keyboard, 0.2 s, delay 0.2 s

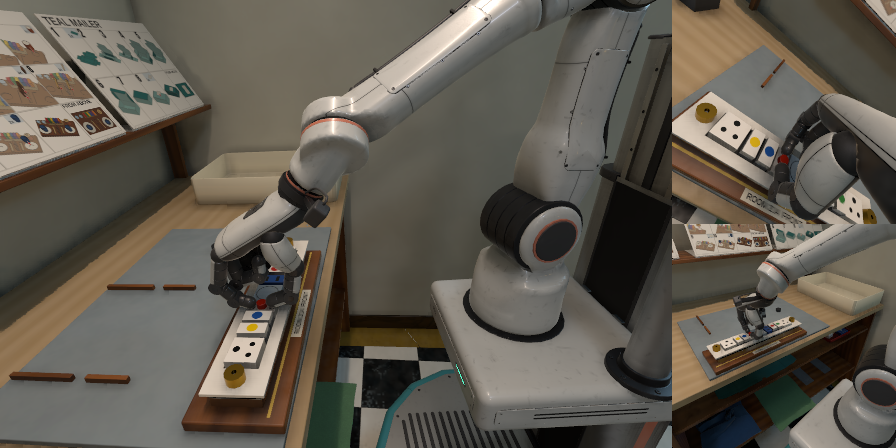R -140 363 448, 1 100 1, -100 1 7, 5, tips 25 47 154, 26 83 156, 9 63 92, -14 60 82, -30 58 75. Base. Camera 429, -3 45 89, 100 6 0

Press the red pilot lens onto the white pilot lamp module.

> z18 thumb 0 -2 0 index -2 7 0 middle 0 0 6 ring 0 -3 3 little 1 -1 1
